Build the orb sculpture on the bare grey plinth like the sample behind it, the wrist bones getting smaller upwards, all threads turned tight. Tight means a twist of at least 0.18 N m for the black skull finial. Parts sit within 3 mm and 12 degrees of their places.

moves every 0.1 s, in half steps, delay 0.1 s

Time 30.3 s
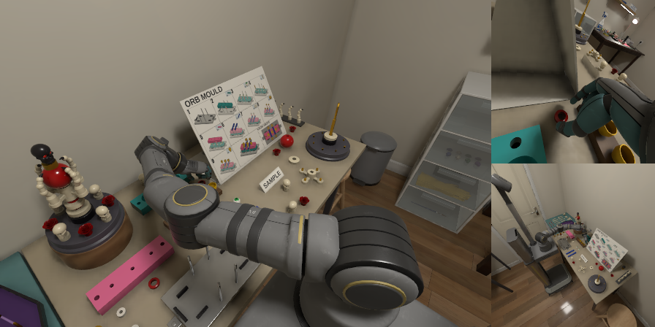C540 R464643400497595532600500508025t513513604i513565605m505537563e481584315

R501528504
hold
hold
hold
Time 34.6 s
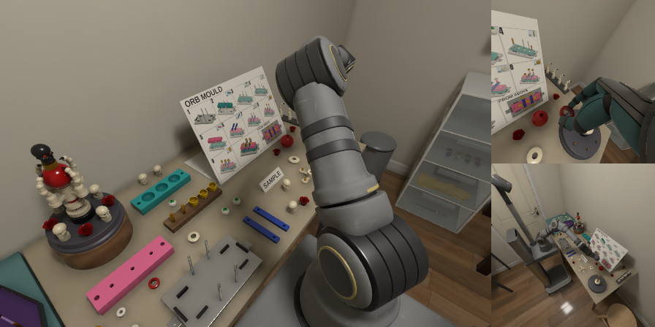C540 R553594441469594512536500593012t513522604i513555605m505538553e526536341

B493487500
B485473500
B477459500
B473451500
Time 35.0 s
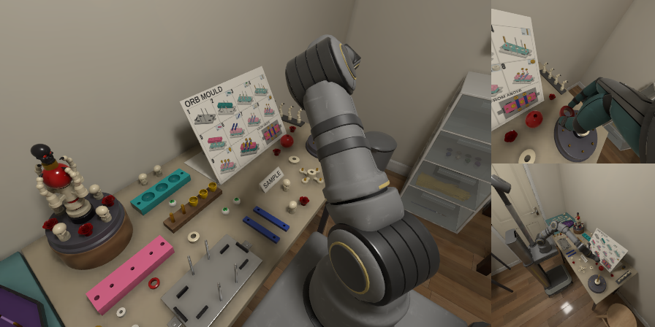C540 R559594443470595512536500593012t513522604i513555605m505538553e531536343

B471449500
B473452500
B477460500
B485472500
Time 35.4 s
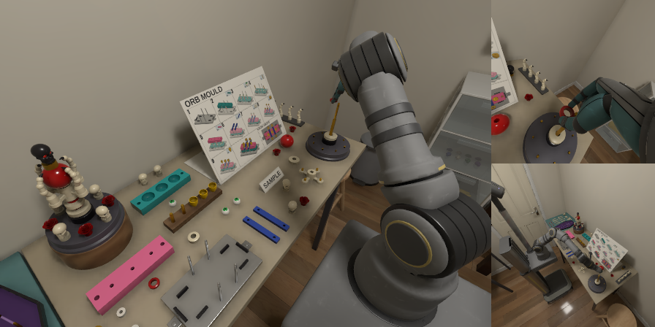C540 R582594452469594512536500593012t513522604i513555605m505538553e553536351

B493487500
hold
hold
hold
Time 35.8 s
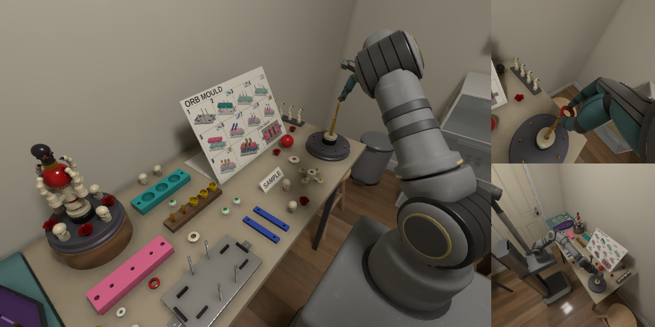C540 R587594454469594512536500593012t513522604i513555605m505538553e561535354

hold
hold
hold
R496502503502500500500
R496508503
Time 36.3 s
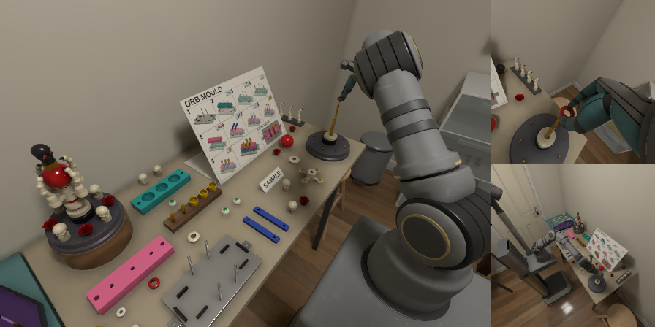C540 R587594454469594512536500593012t513522604i513555605m505538553e561536354

R494518503504500499500
R496530501502500500500
R498546500
R500560500
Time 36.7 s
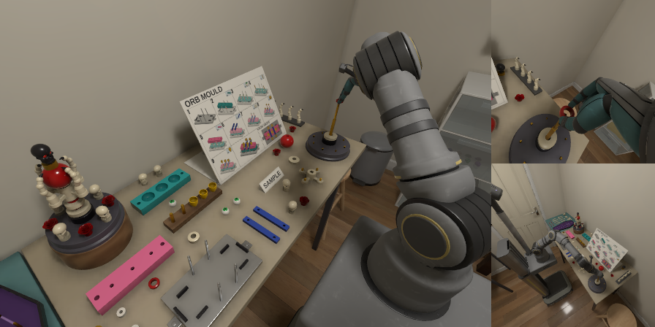C540 R586598454470594513536499593012t513522604i513555605m505538553e560536354

R500578500
R500590500
R500600500
R500604500
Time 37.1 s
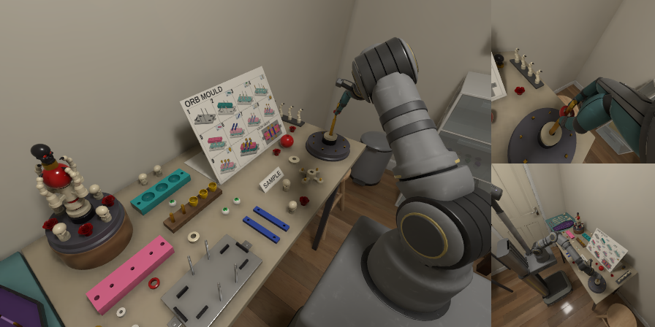C540 R586610454469594513536499593012t513522604i513555605m505538553e561539356

R500602500e508542527
R500594500
R500576500
R500558500
